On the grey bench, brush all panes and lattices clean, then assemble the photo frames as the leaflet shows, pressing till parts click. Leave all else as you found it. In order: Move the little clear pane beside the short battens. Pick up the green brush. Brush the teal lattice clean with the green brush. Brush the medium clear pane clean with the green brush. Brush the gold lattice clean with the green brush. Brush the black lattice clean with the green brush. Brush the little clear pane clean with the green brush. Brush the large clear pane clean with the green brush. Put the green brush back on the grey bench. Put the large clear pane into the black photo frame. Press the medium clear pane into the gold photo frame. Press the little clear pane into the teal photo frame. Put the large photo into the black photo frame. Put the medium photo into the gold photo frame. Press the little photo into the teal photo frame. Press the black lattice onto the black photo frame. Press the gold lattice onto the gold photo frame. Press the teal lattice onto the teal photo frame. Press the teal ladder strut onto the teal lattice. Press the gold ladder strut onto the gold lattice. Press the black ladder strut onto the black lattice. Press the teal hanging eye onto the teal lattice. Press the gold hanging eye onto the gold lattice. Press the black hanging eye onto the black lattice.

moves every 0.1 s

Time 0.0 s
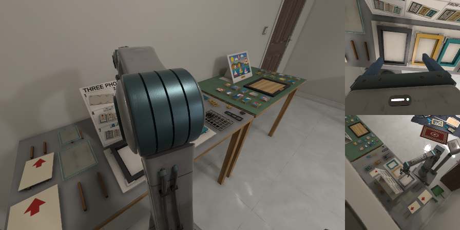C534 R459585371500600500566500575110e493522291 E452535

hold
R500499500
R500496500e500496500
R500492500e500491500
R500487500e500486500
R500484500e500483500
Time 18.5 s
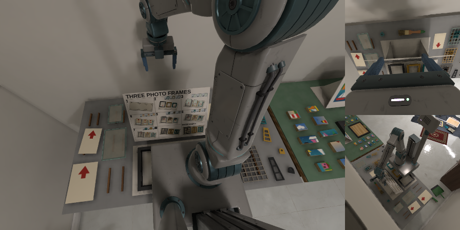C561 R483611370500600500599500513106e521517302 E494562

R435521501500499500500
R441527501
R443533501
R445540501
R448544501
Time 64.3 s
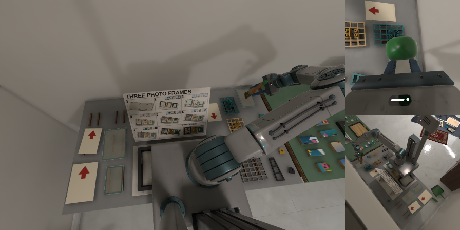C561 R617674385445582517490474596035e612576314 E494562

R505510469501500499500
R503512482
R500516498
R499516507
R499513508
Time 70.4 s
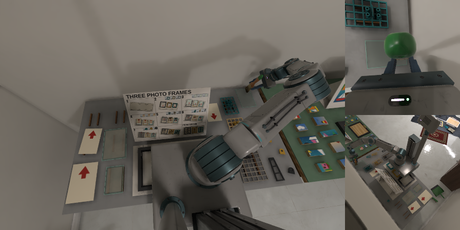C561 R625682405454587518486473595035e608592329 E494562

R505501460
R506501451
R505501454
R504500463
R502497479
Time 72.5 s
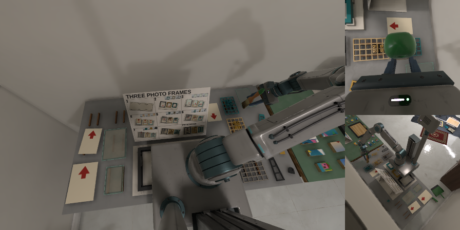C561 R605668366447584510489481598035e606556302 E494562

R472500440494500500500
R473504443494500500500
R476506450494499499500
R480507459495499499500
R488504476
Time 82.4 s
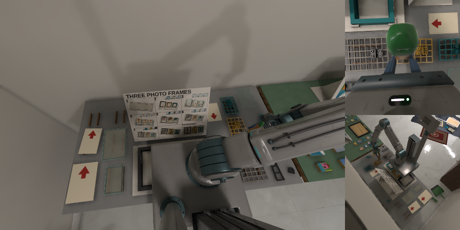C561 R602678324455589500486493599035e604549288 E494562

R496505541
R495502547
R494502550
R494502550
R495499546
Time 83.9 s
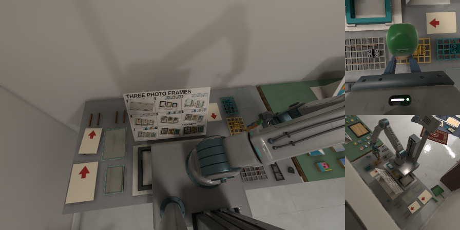C561 R601679328455589500486493599035e605550291 E494562

R495502548
R494502550
R494502551
R495499547
R496496536
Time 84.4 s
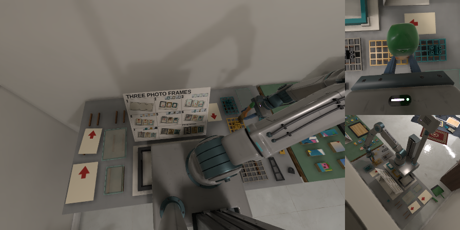C561 R599679351454589499485494599035e604555305 E494562

R500493500
R503493465
R506496444e499485469
R506499442
R506501443
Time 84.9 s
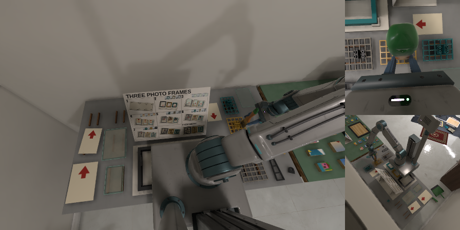C561 R600677337455589500486492599035e603550296 E494562

R505503449
R502506480
R498508516
R496506541499499500500
R495502548
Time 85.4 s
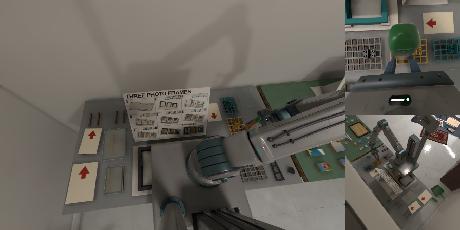C561 R601679332454589499485494599035e605551294 E494562

R495502550
R495502550
R495499547
R496495536
R499493501
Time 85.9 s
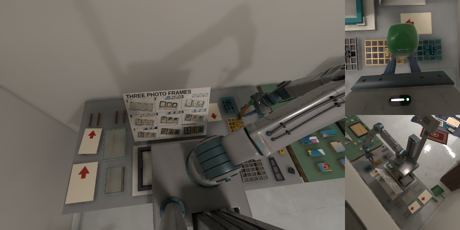C561 R598678354455589499485494599035e604555307 E494562

R503494465
R506496444
R507499441
R506501443
R505503449e501493475
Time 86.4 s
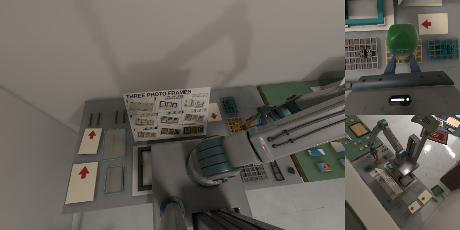C561 R601677331455589500486493599035e604550291 E494562

R502506480
R498508516
R495506541
R495502548
R495502550
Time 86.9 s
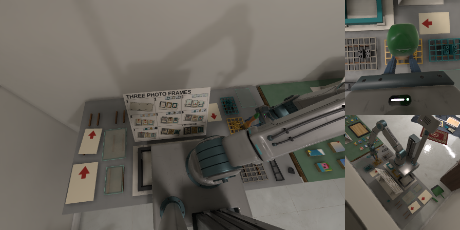C561 R600679334454589498485494599035e605552297 E494562

R495502551
R495499547
R495494537
R498485509
R500478481
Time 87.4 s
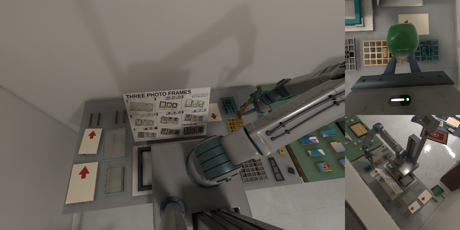C561 R598677355455589499485494599035e603554306 E494562

R494482464500501503500
R483490460500500505500
R477495461499500506500
R478495463499500506500
R485497476
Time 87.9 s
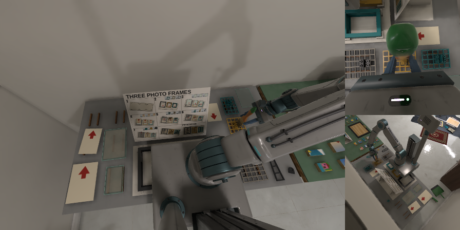C561 R591671336449586499486493599035e601546294 E494562

hold
R500500500
hold
hold
hold
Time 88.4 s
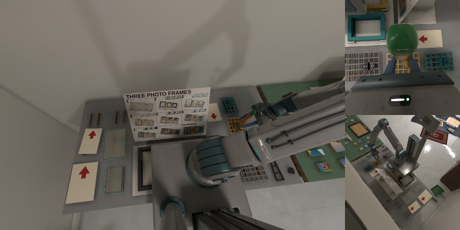C561 R589671333447585499486493599035e601546292 E494562

hold
R503499496492513500500
R505498492484526500500
R507497490480532500500
R507497490480532500500
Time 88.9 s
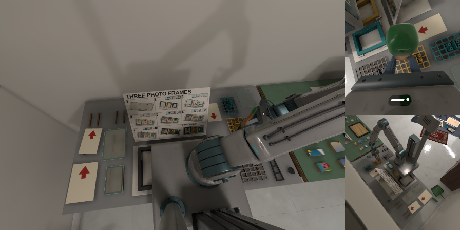C561 R592670330447585499521514597035e599544294 E494562

R507497490480532500500
R506497491480532500500
R505497491479531500500
R505497490479531500500
R505498490480532500500
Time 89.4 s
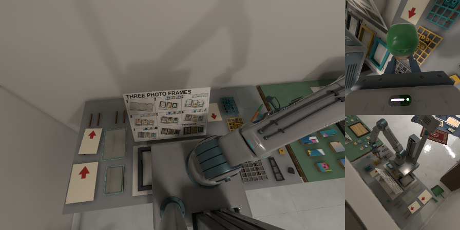C561 R594669326447584498564542565035e595542299 E494562

R505498490480532499500
R505498490480532499500
R504498490480532500500
R504498490480532500500
R504498490479532500500
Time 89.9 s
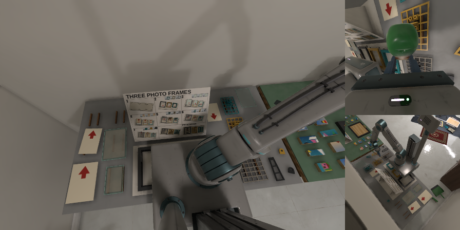C561 R597668321446584499584554502035e591540304 E494562

R503499490479532500500
R503499490480532500500
R503499490480531500500
R503499490480531499500
R502499490479532499500
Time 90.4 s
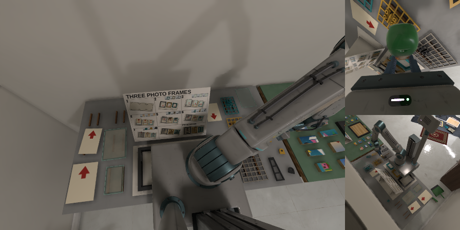C561 R598667315446584498564539433035e589541309 E494562

R502499489479532500500
R502499489480532500500e495504513
R502500490480532499500
R501500490480532499500
R501499490479532500500
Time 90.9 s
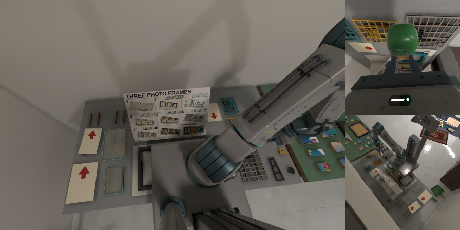C561 R600667310446584499514507401035e586542315 E494562

R501500490479532500500
R501500490479531500500
R500500489480531499500
R500500489480532499500
R499501489480532499500
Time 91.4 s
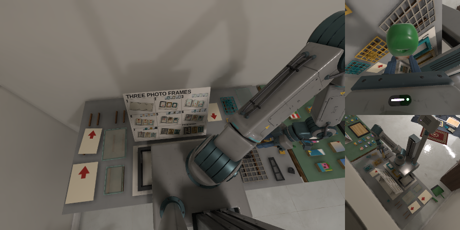C561 R600667305446584498464475410035e585544321 E494562

R499501490479532500500
R499500490479532500500
R499501490479532499500
R499501489480531499500
R498501489480531500500
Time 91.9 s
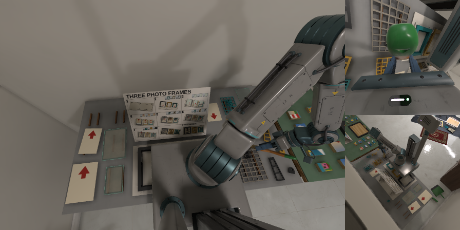C561 R599667299446584498422449464035e584549327 E494562

R498501489480532500500
R498502490479532499500
R497501490479532499500
R497501489479531499500
R497502489479531500500
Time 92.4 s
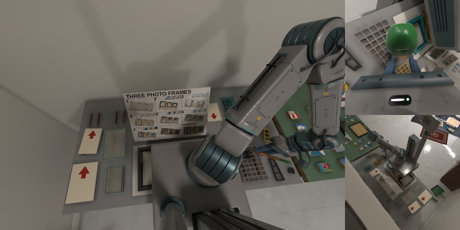C561 R598668294446584498420449532035e584555334 E494562

R497502489480532500500
R496502490480532499500
R496502489479531499500
R496502489479531500500
R496503489479532500500e502523514
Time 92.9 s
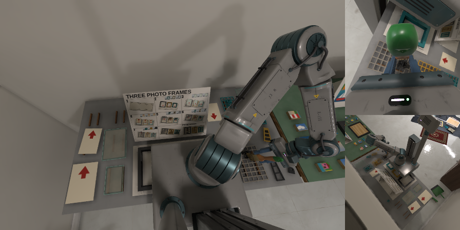C561 R596669288445583498454472584035e584565341 E494562

R495503489479532499500e501524514
R495502490480529499500
R497501494488518499500
R499501498495507500500
hold
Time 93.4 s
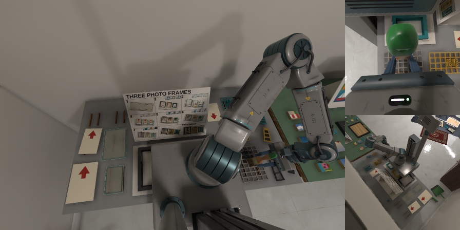C561 R595670285445584498486493599035e584573346 E494562

R500500500500500500500
hold
hold
hold
hold
hold
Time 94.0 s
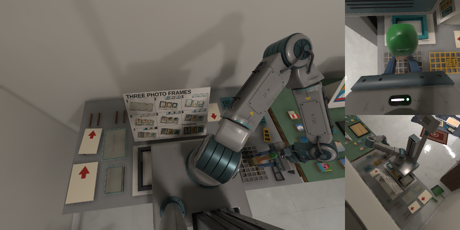C561 R595670285445584498486493599035e585573346 E494562

R497503484
R494507470
R493511469501500500500
R494513481
R496514496
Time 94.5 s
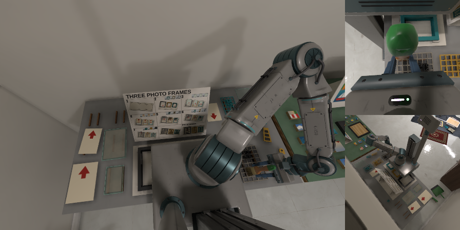C561 R592675274445584499486492599035e593576340 E494562

R498515507
R499513509
R499509507
R500504503
hold
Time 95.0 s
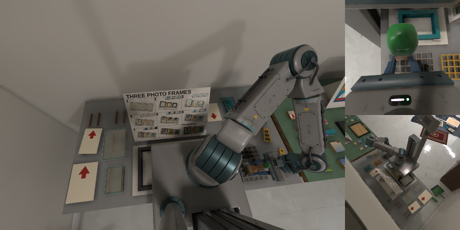C561 R592680277445584498485493599035e592579342 E494562

hold
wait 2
R500498499
R501495496
R502495485
R503498479
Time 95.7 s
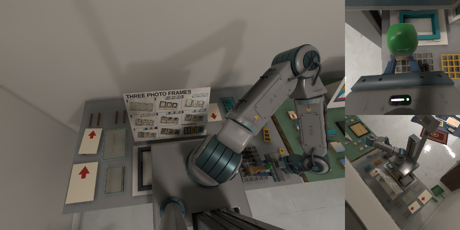C561 R592678275445584498485492599035e594578340 E494562

R501503495
R498506520
R495505537e475501524
R495502541e471497524
R496502542
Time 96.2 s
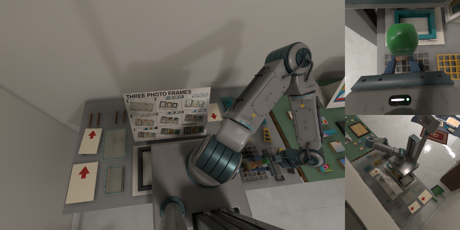C561 R591680283445584497485494599035e588579346 E494562

R496502543
R495502543
R495501543
R495498541
R496495533
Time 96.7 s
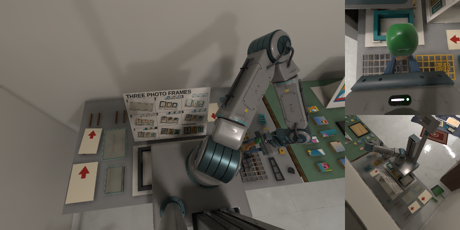C561 R589679304445584498485493599035e573575354 E494562

R500493503
R504494471
R506496452e530506486
R505499449
R504500451
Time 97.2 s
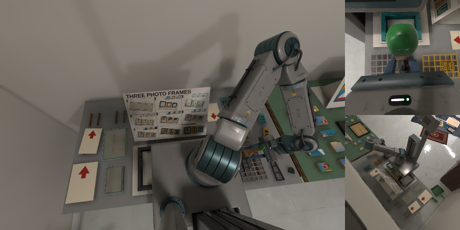C561 R590677295445584499486492599035e581575349 E494562

R505500451
R505502451
R504504456
R501506485
R498507517
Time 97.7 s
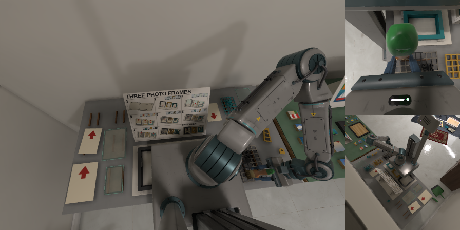C561 R592679272445584499486492599035e596579339 E494562

R496505538
R496502542
R496502542
R495502543e471494519
R495502544e471495518
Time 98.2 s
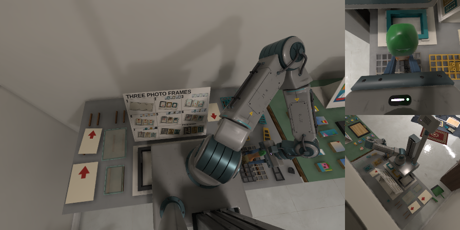C561 R591679291445584497485494599035e582576349 E494562

R495501544e472494515
R496498541e473491512
R496495534
R499493503
R503494471
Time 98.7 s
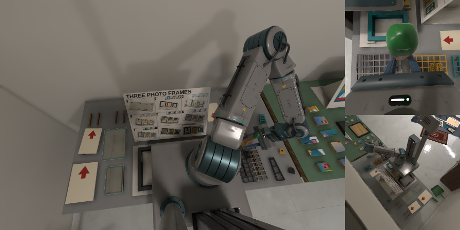C561 R589678307445584498485493599035e571573354 E494562

R506497453
R505499450
R504499451
R505500451
R505502450e534513478
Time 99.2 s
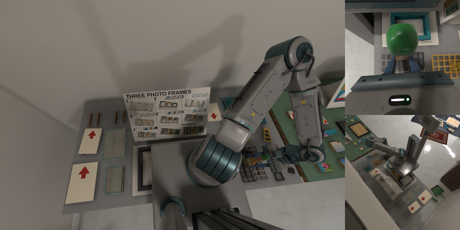C561 R591677282445584499486492599035e588575344 E494562

R505503454
R503503471
R501501489
hold
hold
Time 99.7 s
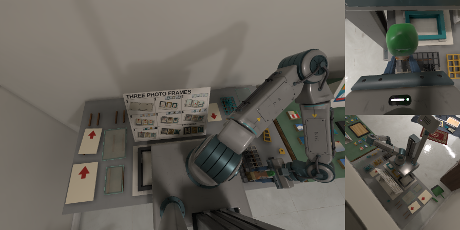C561 R593678270445584498485492599035e597579337 E494562

R499503514
R497506529
R496505540
R496502541
R496502542
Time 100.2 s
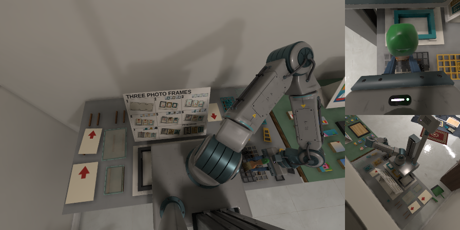C561 R591680283445584497485493599035e588578345 E494562

R495502542
R495502543
R496501542
R496498541
R496495533e477492509
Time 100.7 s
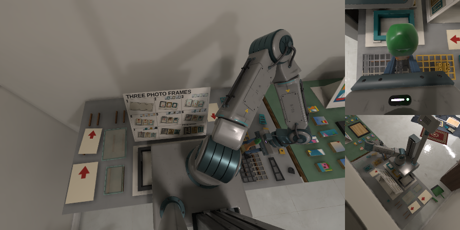C561 R589679302445584497485493599035e574574353 E494562

R499493503e495496501
R504494471e517500491
R506497452e531504484
R506499450
R504500451
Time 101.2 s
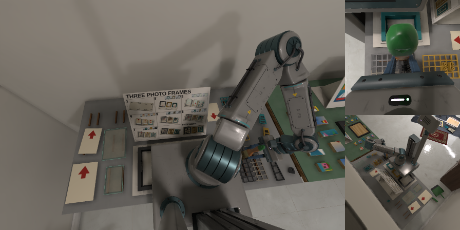C561 R590677292445584499486492599035e581574349 E494562

R505500451
R505502450
R504503456
R501506485
R498507517
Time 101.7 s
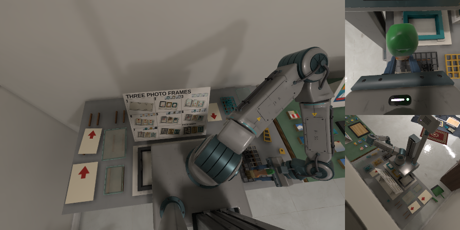C561 R592678272445584499486492599035e596578338 E494562

R496505538
R496502542
R496502542e472495521
R495502543e472495519
R495502544e472494517
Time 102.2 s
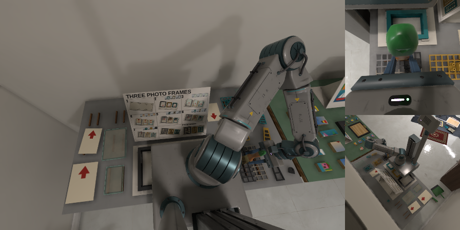C561 R590679291445584497485494599035e582576349 E494562

R495501543e472493515
R496498541
R496494535
R499485509
R503478480
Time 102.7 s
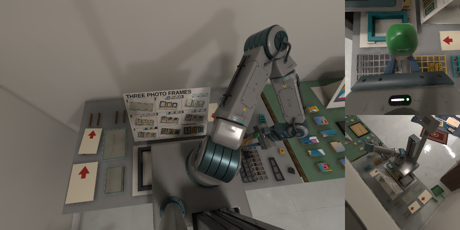C561 R589677307445584498485493599035e571571353 E494562

R508482462
R511490459
R513495459
R513496460
R508498474
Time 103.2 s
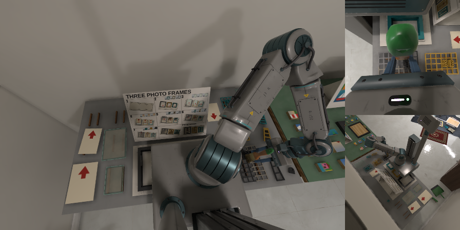C561 R594671288445584499486492599035e583570345 E494562

R503499490
hold
hold
hold
R515502489500500498500
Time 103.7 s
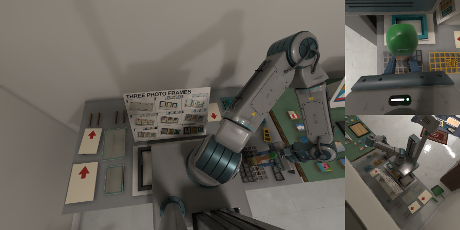C561 R595671285445584498485492599035e585570344 E494562

R530504479500499496500
R539506472501499495500e528512482
R536506474501499495500
R523507479
R510509485500500498500
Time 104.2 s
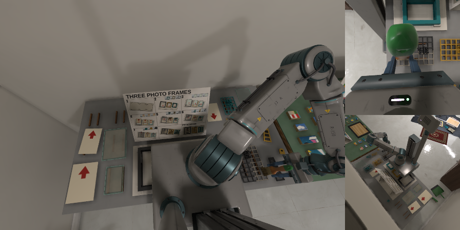C561 R610673274451587499484492598035e597575335 E494562

R501511492
R499513500
R498512515
R498509529
R496505538
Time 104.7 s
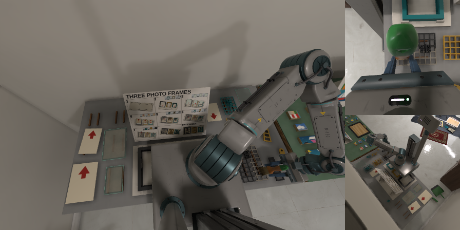C561 R611679276452588499484493598035e597578337 E494562

R495502540
R496502542
R496502543
R495501543
R495501542e476498517
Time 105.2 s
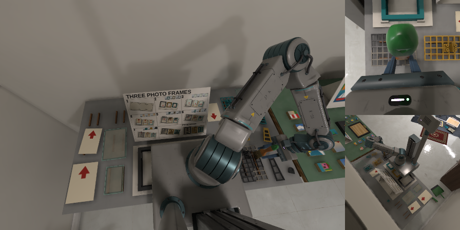C561 R608680298451587498484494598035e585576347 E494562

R496498540
R497495533
R499493503
R503494471
R505496452
